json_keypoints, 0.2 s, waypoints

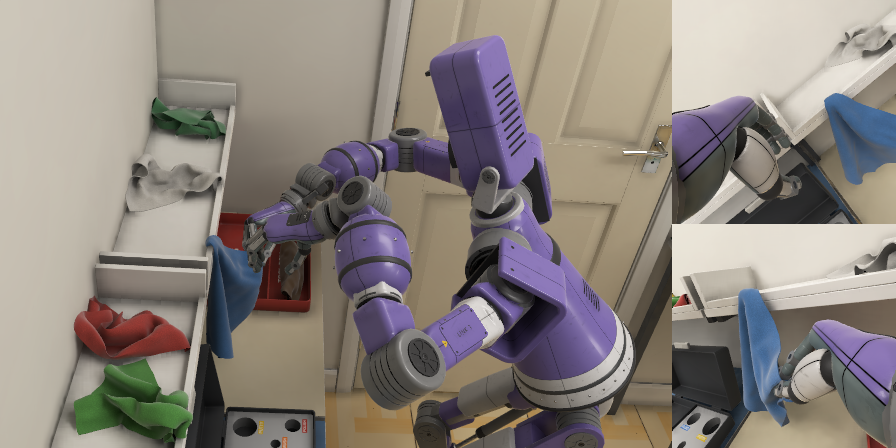R 548 6 244, -10 75 -65, 94 29 19, 0, tips 13 42 125, 21 50 126, 2 48 126, -13 46 122. L 470 206 412, 21 1 -98, -98 -4 -21, 38, tips 15 -20 124, 21 -73 125, 4 -73 125, -13 -73 122. Base. Camera 242 1267 1305, 10 -80 -59, -98 -19 9
{"right": {"points": [559.9, -84.4, 322.0, 538.6, 3.1, 242.0, 557.4, 8.8, 245.7], "thumb": [13.2, 41.6, 124.5], "index": [21.4, 50.4, 125.7], "middle": [2.0, 47.5, 125.7], "ring": [-12.5, 46.5, 121.9]}, "left": {"points": [445.5, 205.2, 529.8, 442.0, 204.6, 406.4, 499.0, 207.3, 418.5], "thumb": [14.5, -19.9, 123.9], "index": [21.1, -73.1, 125.0], "middle": [4.0, -73.2, 125.3], "ring": [-12.9, -73.4, 121.9]}, "base": [0.0, 0.0, 0.000]}

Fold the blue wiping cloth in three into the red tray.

{"right": {"points": [549.3, -82.5, 356.0, 535.4, -0.3, 269.1, 554.2, 5.0, 273.4], "thumb": [19.5, 76.8, 105.7], "index": [18.8, 27.6, 114.8], "middle": [5.5, 37.0, 119.7]}, "left": {"points": [445.6, 205.3, 529.8, 442.1, 204.8, 406.4, 499.1, 207.4, 418.5], "thumb": [14.8, -20.1, 123.9], "index": [21.2, -73.1, 125.0], "middle": [4.1, -73.4, 125.7], "ring": [-12.8, -73.2, 122.3]}, "base": [0.1, -0.2, 0.000]}
